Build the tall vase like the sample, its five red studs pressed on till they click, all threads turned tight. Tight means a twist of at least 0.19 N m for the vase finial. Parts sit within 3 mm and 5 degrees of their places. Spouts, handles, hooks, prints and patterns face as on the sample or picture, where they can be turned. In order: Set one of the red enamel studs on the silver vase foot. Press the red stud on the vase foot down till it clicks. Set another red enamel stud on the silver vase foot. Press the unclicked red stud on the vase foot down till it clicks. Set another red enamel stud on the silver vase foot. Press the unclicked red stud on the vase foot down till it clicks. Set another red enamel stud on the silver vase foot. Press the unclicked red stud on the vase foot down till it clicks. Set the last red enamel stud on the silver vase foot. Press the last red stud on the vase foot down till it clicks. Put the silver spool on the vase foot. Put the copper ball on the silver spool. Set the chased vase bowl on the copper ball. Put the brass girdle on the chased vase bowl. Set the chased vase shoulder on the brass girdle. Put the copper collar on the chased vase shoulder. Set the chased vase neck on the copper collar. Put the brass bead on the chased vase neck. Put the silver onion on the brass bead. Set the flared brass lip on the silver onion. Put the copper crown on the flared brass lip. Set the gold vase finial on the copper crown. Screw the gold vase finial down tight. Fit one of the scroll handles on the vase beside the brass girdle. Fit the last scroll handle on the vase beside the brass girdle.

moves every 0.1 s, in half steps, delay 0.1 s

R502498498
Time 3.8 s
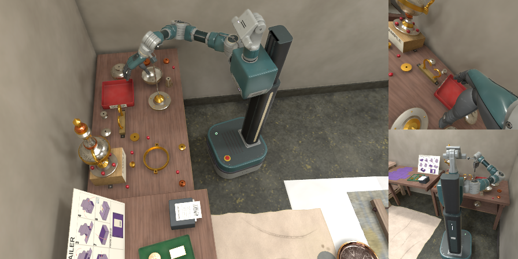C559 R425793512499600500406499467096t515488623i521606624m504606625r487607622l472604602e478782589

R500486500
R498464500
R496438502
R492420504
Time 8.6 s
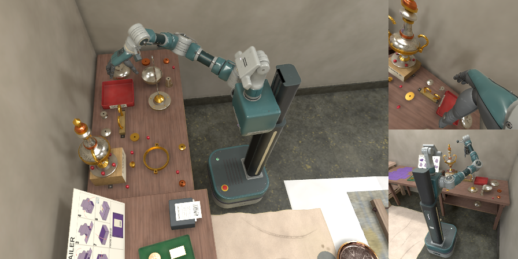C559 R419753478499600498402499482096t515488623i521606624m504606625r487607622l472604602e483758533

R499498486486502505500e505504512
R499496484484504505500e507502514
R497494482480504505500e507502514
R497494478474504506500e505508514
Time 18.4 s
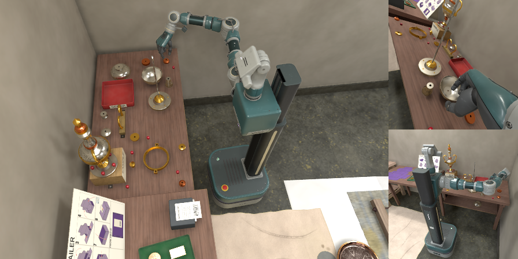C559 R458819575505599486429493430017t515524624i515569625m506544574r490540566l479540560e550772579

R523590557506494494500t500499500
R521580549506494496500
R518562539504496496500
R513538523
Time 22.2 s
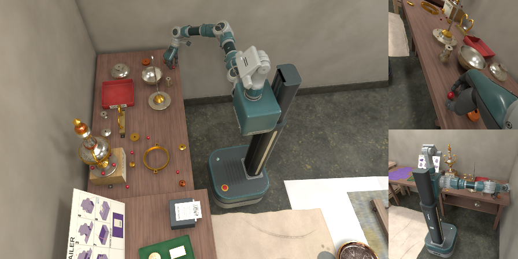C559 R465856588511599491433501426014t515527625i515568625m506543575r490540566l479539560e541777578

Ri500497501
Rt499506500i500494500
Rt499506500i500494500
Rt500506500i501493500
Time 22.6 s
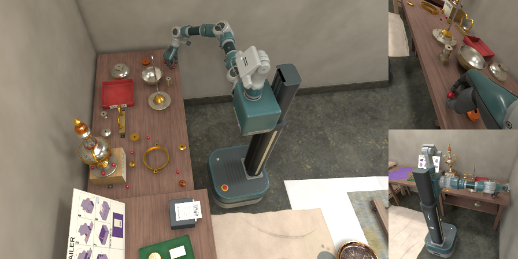C559 R465856588511599491433500426009t515530625i515565626m506543575r490540566l479539560e541777578

Rt500507499
Rt500507498i501494498m500500499r500500499
Rt500511496i501490496m500500497r500500497l500501498
Rt501515495i502486495l501500497
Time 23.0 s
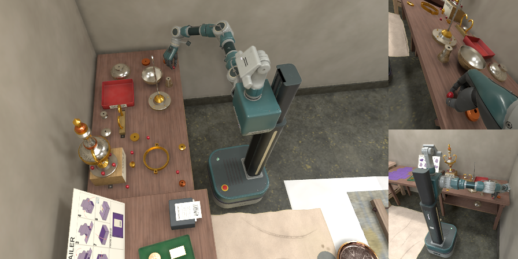C559 R465856588511599491433500426005t515532625i516561627m506543574r490540566l479539560e541777578

Rm500500497r500500497
Rm500500497r500500497l501501497
Rt501515495m500500497r500500497l501500497
Rm500500497r500500497
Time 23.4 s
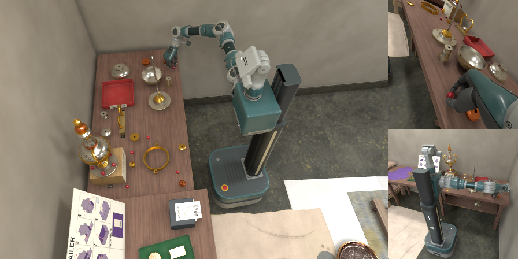C559 R465856588511599491433500426005t515533625i516560626m506544571r490540563l479539557e541777578

Rm500500497r500500497l500500498
R502496496
R502476496m500500497r500501497l500501498
R499450490t501513496i501488496m500500497l500501498
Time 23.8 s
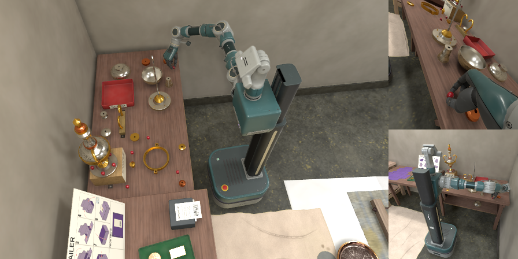C559 R465856588511599491433500426004t515533625i516561626m506544567r490540559l479540553e541776578

R492434468t501508498i501492498m500500497
R485430445t501507498i501493498m500501498r499502500l500501499
R475438423m500501500l500501501
R471450412m500500501
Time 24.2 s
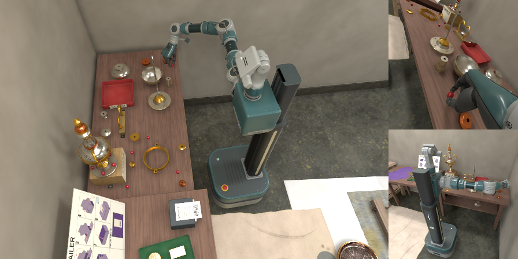C559 R462843580510599491433501426005t515533625i515561626m507544564r490541557l479541552e546773579

R468464404r500500501l500500501
R468474400
R466486398
R466496396
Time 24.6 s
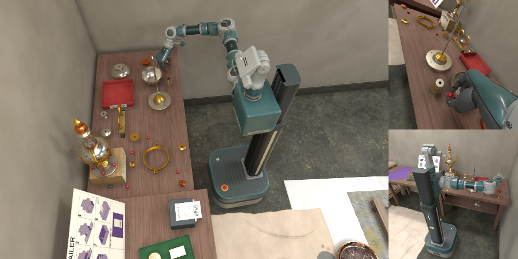C559 R455836560511599491433501426005t515533625i515561626m507544565r490542558l478541553e544774579

R466508398
R468520402
R473530415
R480538435
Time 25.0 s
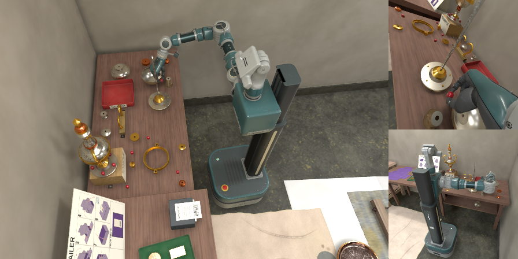C559 R449838541511599491433501426005t515533625i515561626m507544565r490542558l478541553e537777578

R490544463
R499542484
R502526496
hold
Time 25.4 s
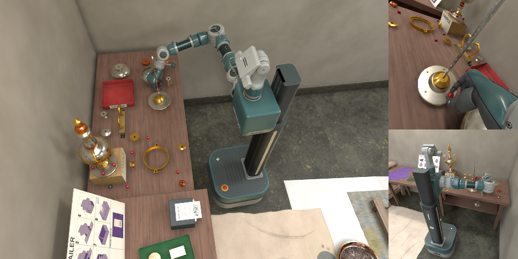C559 R445847532511599491433501426005t515533625i515561626m507544565r490542558l478541553e532781576

hold
hold
R502498500
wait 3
R502506498
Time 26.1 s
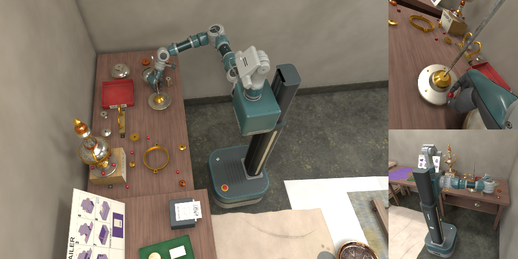C559 R446848532510599491433500426005t515533625i515561626m507544565r490542558l478541553e532781576

R502514498
R502516496
R502510498t501506499i501494499m500500501
R502504498t500502500i500498500
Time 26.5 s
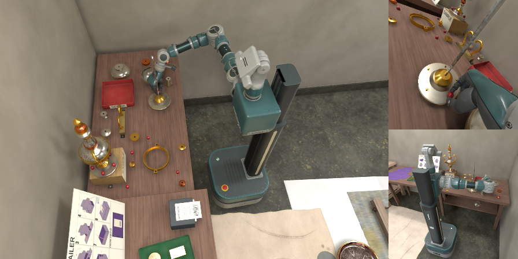C559 R445851531510599491433500426005t515533625i515561626m507544565r490542558l478541553e531782576

Rt500499500i500501500m500500499
Rt500499500m500500499
Rt500498499i500502499
Rt500498500i500503500
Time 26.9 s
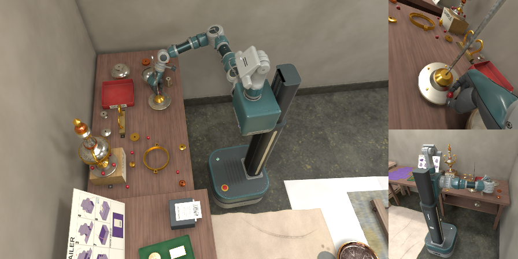C559 R445851531510599491433500426008t516531625i516563626m507544565r490542558l478541553e531782576

Rt500496500i500505500m500500502r500500501l500500501
Rt500497500r500500503l500500502
Ri500501500m500499507r500500504l501498505
hold
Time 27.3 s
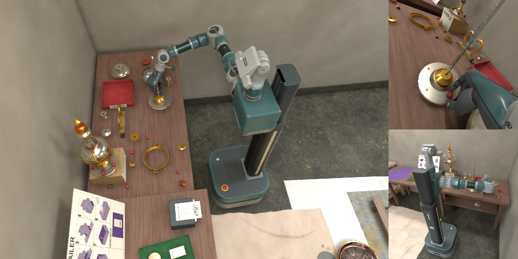C559 R445851531510599491433500426013t515527625i516567626m507544567r490542561l478540555e531782576

R504496498m500501504r500500502
R504482498m500500502r500500502l500500502
R504470498m499500502r500500502l500500502
R502476500m499500502
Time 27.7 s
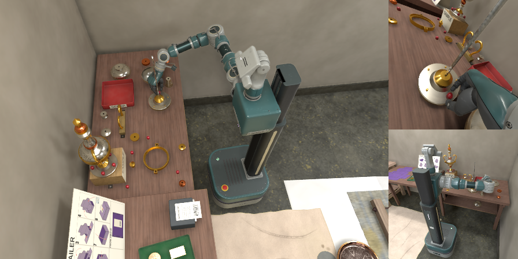C559 R446848531510599491433500426013t515527624i516566626m507543572r490542564l479539559e532781576

Rm500500502r500499501
Ri499500499r500499501
Rt500503500i500495500m500500501r500499501
Rt500505500i500494500
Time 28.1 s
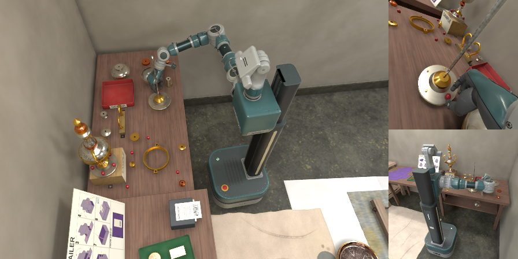C559 R446847532510599491433500426012t515527624i515566625m507543574r490541565l479539559e532781576

hold
Rt500505500i501493500
Rt500505500i501493500
Ri501493500
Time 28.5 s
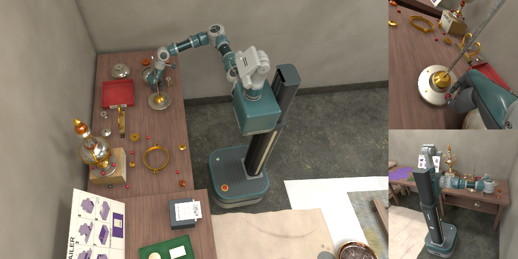C559 R446847532510599491433500426002t516534625i516557626m506543574r490540566l479539560e532781576

Rt499505500i500493499
Rt499505500i500495499
Rt499505500
Rt500505500
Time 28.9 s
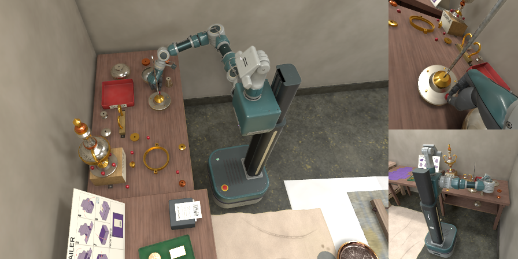C559 R446847532510599491433500426000t515539625i517552626m506543574r490540566l479539560e532781576

Rt501505498i501495498
Rt501509497i502490497m500500497r500500498l500500498
Rt501505498i501494498r500500497l501500497
R502500498m500500497
R502508498m500500497r500500497l501501498
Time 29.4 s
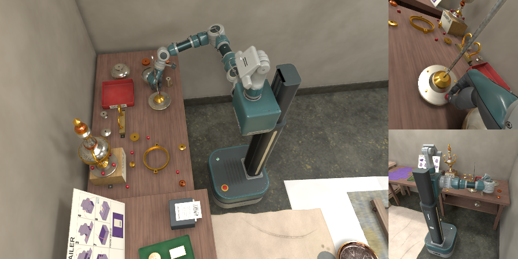C559 R446847532510599491433500426000t515540625i517551625m506543572r490540563l479539557e532781576

R502516498t501504498i501496498m500500497r500501498l500501498
R502520498r500501498
R504528500t501507497i501494498
R506536502t501514496i502488496m500500499r500500499l500500499
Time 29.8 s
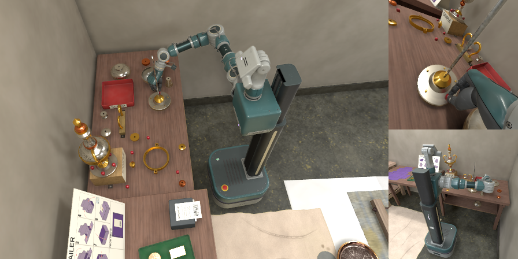C559 R445849531509599490433499426000t515539624i517550625m506543569r490541561l479540555e531781576

R506542504t501518494i502486494m500500497r500501498l500501498
R506544504i502487494r500501497
Rt501513496i500494497m500500497l500501498
Rt501520493i501487494m500501498r500501498
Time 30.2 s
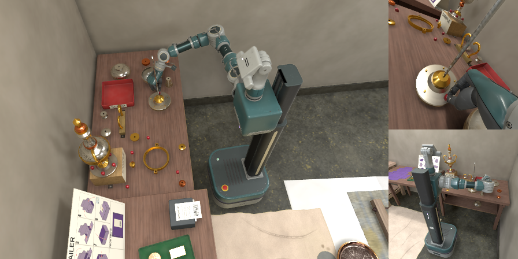C559 R445849531508599489433498426000t516538625i519547624m506543566r490542559l478541553e531782576

Rm500501498r500501498l500501498
hold
Rt502514495i502491496
Rt501511497i501494498m500500501r500499501l501499501
Rm500500503r500499503l501499502
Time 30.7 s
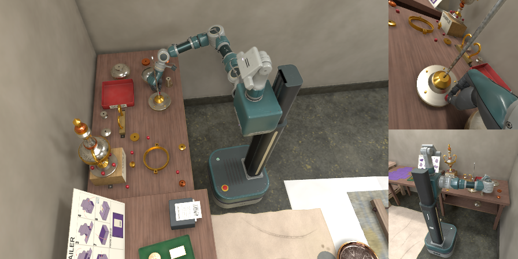C559 R445849530508599489433498426000t515538625i518547624m506544564r490543556l478542551e531782576

R508544507l501499503
Rt500506499i499502501m500499503r500499503
R506540508m500499504r500499503l500499503
R506518508t500505499m500499505r500499504l500499504
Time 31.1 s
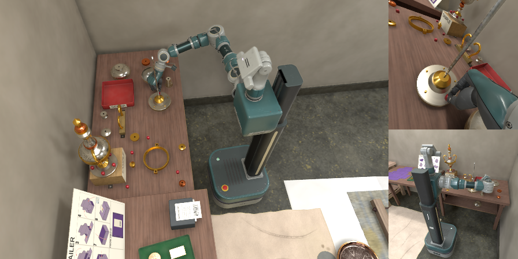C559 R445849530508599489433498426000t515538625i517547624m506544567r490542560l479541554e531782576

R508494507t500504499i499503501m500500505r500499504l500499504
R518460503
R536432494502498502500t501506498i501496499r500500502
R567434482504494506500t501501499i500501500m500500501
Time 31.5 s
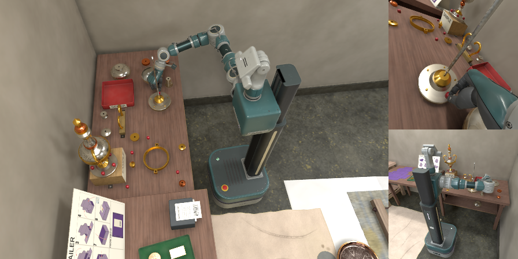C559 R447844532510599491433500426000t514540625i517552626m506543573r491540564l479540558e536779577

R593458474504492508500t501491500i499511501m500500501l500500501
R600476466506494508500t501485500i498520501m500500501r499500501
R593484454506494508500t501486500i498522501m500500501
R568492430511496509500i499513499r500500501
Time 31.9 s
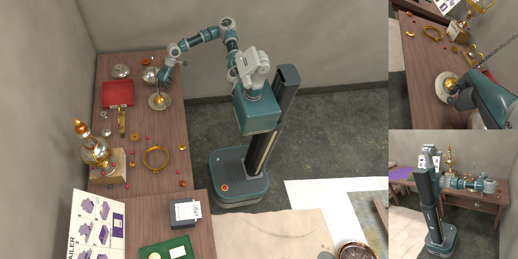C559 R466836526505600496436500423008t515530625i515563628m506543574r490540566l478540559e552768579

R539502409513500511500i500504498
R504508398513504511500i500499499
R478512397509508509500
R460514400506512508500
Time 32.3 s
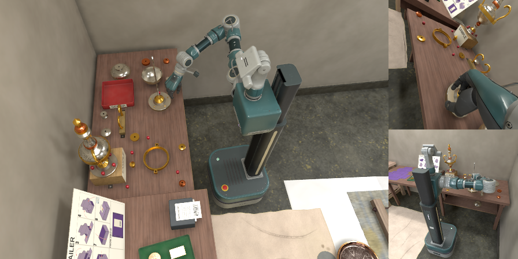C559 R472836510497600504436501423018t515524625i515570626m506543574r490540566l478540559e549769579

R452512403504514506500
R448510405502514504500e389572461
R446510409502514504500
R445510411502514504500
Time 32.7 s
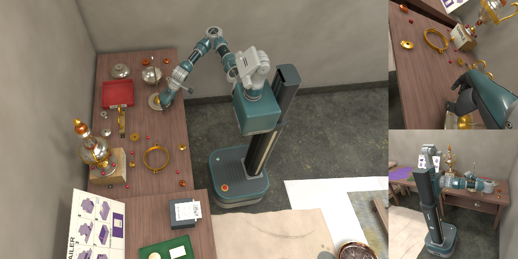C559 R462838490494600507430501429018t515524625i515570626m506543574r490540566l478540559e526785573

R447512411502514504500
R445512411502514504500
R445512411502514504500
R445510413502514504500
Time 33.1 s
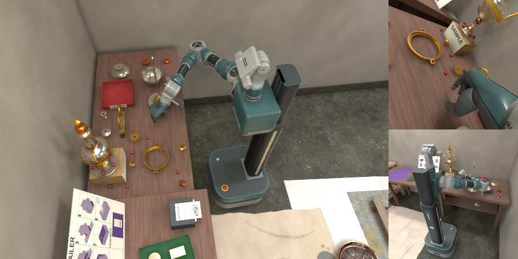C559 R448841469493599510422500438018t515524625i515570626m506543574r490540566l478540559e500800554

R449510419502514502500
R458508434500512502500
R471504454500508502500
R487502477
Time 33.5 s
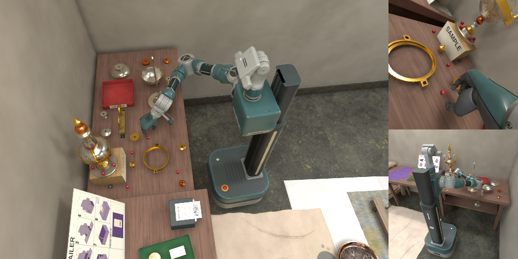C559 R437843453493599512416500445018t515524625i515570626m506543574r490540566l478540559e489805538

hold
R502500498500500502500
hold
R504500498
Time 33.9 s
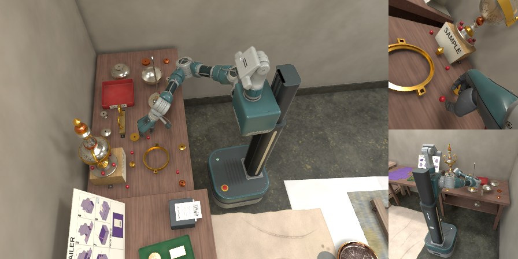C559 R436843451492599512416500446018t515524625i515570626m506543574r490540566l478540559e489805537

hold
hold
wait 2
R500520504t500502500i500498500
R498542506
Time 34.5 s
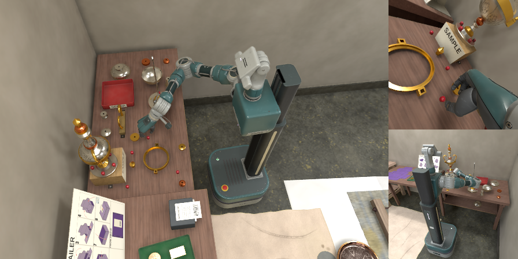C559 R436843451492599512416500446018t515524625i515570626m506543574r490540566l478540559e489805537

R498548508
R498542506
R498534504e506506506
R500528502
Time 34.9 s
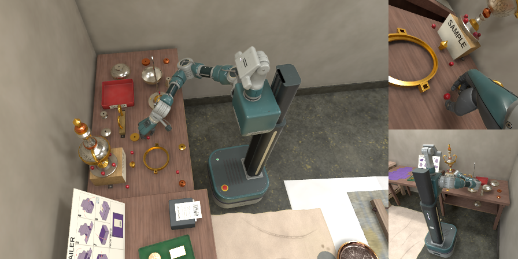C559 R436852453492599512416500446015t515526625i515568626m506543574r490540566l478540559e491809538

R500514500
R502504500
Rt500503500i500496500
Rt500506500i500494500
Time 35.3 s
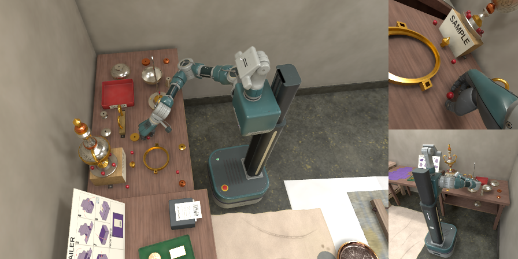C559 R435856453492599512416499446015t515526625i515568626m506543574r490540566l478540559e491809539

hold
Rt500506500i501492500
Rt500505500i501492500
Rt500505499i501492499
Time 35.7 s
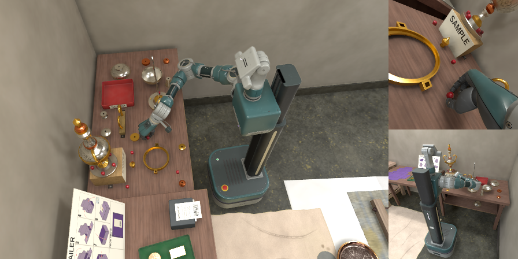C559 R435855453492599511416499446006t515532625i515563627m506543574r490540566l478540559e491809539

R504504500t500503499i501494498
Rt500507497i501490496m500500499r500500499l500500499
Rt501512496i502486495m500500497r500500497l501500497
Rt501515495i502485495
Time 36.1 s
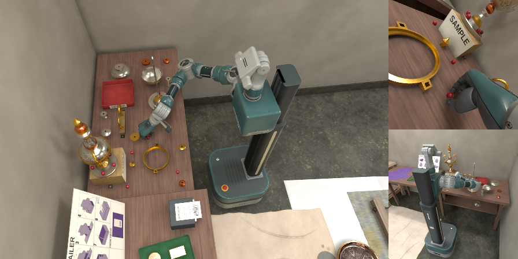C559 R435856453492599511416499446005t515532624i515561626m506544573r490540565l479540558e491809539

Rm500500497r500500497
Rm500500497r500500497l500500498
Rt502513496m500500497l500500498
Rm500500497r500500497l500500498
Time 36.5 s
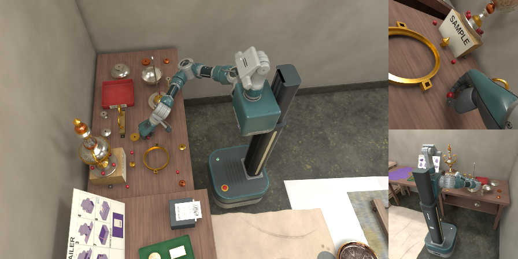C559 R435856453492599511416499446004t515533624i515561626m506544570r490540561l479540555e491809539

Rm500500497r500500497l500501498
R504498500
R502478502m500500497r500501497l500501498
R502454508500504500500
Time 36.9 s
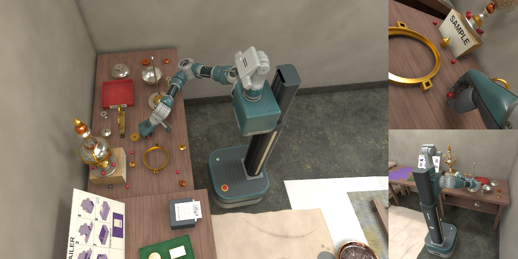C559 R435854454492599512416500446004t515533624i515560626m506544567r491540558l479541553e491809539

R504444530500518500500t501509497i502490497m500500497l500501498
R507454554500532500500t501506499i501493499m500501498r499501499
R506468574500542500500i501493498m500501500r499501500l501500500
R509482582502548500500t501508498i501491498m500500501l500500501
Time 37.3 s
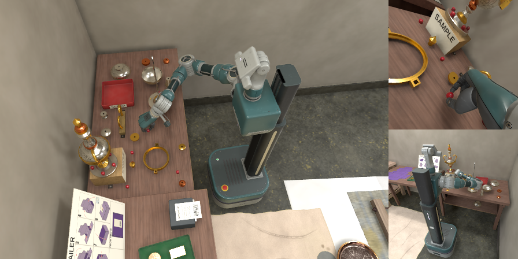C559 R436845464494599512407499465006t515532625i516561626m506545564r490542557l478542552e494805544

R509488586502550500500t501510497i501490497r500501500
R507490586500550500500t501512497i502489497m500500499l500500499e524484535
R507488586500550500500t501513496i502488496r500501499
R509488584502550500500t501514496i502486495
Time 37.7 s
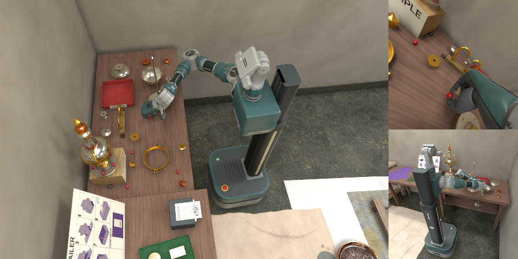C559 R438842483499599513400499501005t515533624i516560626m506545564r490542557l478541551e499802552

R509488584502550500500t501512496i502488496m500500499
R507490584502550500500t501513496i502487496
R507498576502546500500t501512496i502488496
R508512562502536500500t501514496i502487496
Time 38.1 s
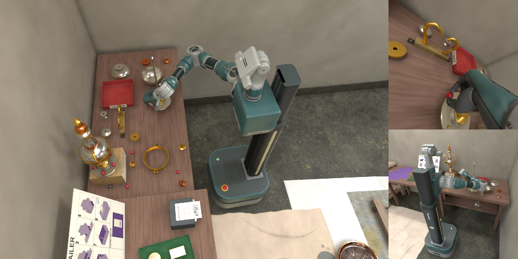C559 R439841501504599513407499536005t515533624i516560626m506545563r490543556l478541551e504800557

R504528536500522500500t501512496i502488496
R503536514500510500500t501508498i501492498
R502526502t501507498i501493498m500500501r500500501l500500501
Rm500500502
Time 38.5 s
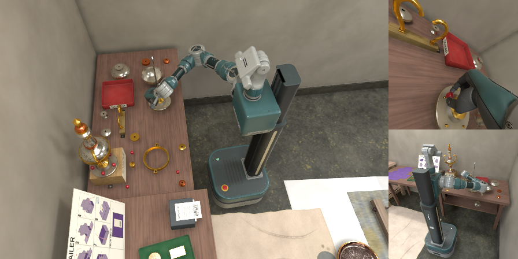C559 R440847506506599512411499546005t516533624i515561626m507545563r490543556l478541551e506802558

Rr500499502l501500502
Rm500500502
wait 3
R504506498
R504514500
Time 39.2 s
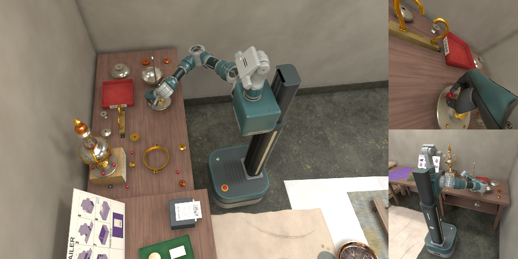C559 R439847506505599512411499546005t516533624i516561626m507545566r490542558l479541553e506802558

R504518500
R504512500t500505499i501494499
R504508498t500502500i500498500e500496500
Rt501499500i500500499
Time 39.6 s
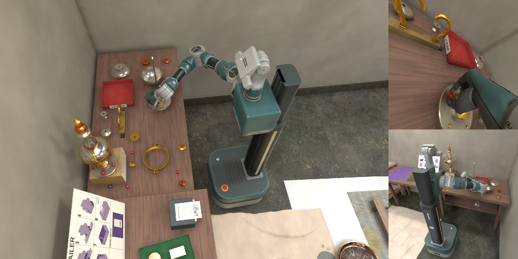C559 R440850506505599512411499546005t515533624i516561626m507545566r490542558l479541553e506803558

Rt501499500i500502500
Rt501498500i500503500
Rt501498500i500503500
Rt500496500i499506500m500500501r500500501l500500501
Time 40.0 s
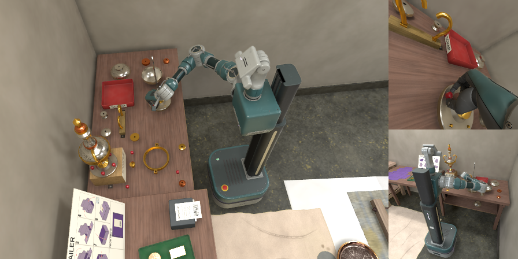C559 R440851506506599513411499546009t515530625i516562626m507545566r490542558l479541553e506802558

Ri499504499m500500502r500500503
Rt499498500m500501504r500500504l500499502
Rt500501500m500499506l501498503
R502496498t500501500l501498503
